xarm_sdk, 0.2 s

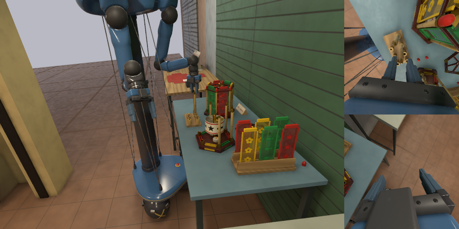R 424 -427 1097, 44 -27 -85, -18 -96 22, 94. L 256 218 990, 0 0 -100, 98 20 0, 28. Base. Camera 1017 -905 1447, -60 68 -42, 77 63 -9
right.set_servo_cartesian([424.1, -426.6, 1097.2, 165.8, -28.4, -3.6])
right.set_gripper_position(850)
left.set_servo_cartesian([256.0, 218.2, 989.9, 179.9, -0.1, 101.6])
left.set_gripper_position(252)
base.move(0.0, 0.0, 0.0)

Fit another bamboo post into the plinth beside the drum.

right.set_servo_cartesian([423.9, -426.4, 1097.4, 165.8, -28.4, -3.6])
left.set_servo_cartesian([255.0, 218.2, 956.9, 179.8, -0.1, 101.6])
base.move(-0.1, 0.1, 0.0)
